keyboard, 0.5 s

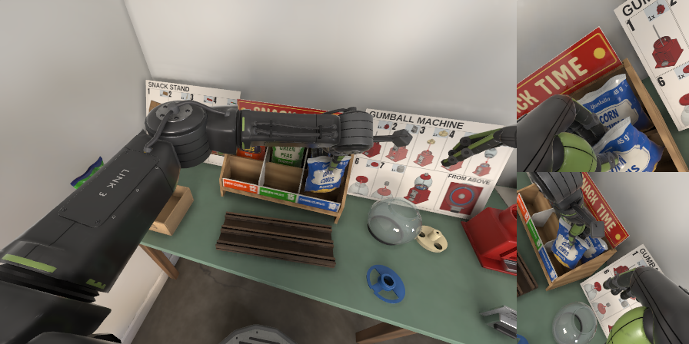R 371 246 218, -2 100 0, -31 0 95, 96, tips 15 -12 123, 21 106 124, 4 106 125, -13 107 122, -28 104 102. L 203 386 418, 7 99 9, -10 9 -99, 4, tips 17 -35 126, 22 -55 125, 4 -54 125, -12 -57 122, -28 -62 110. Base. Head 9 45. Camera 583, 0 71 70, 100 0 0

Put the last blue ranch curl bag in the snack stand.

L> a4 f31 w3 k1 e17 x4
